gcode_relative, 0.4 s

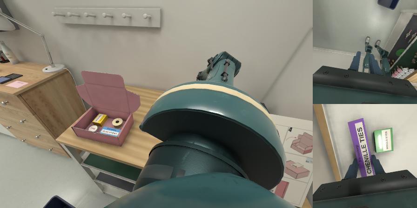R 24 -800 885, -27 -5 -96, -17 99 0, 39. L 438 273 1030, -24 -2 -97, 8 -100 1, 26. Base. Head -66 39. Camera 64 -78 1409, 32 -71 -63, -91 -41 0

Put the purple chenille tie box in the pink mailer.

T1 G91 G1 X0.0 Y0.1 Z5.4 A0.0 B0.0 C0.0 S31.6
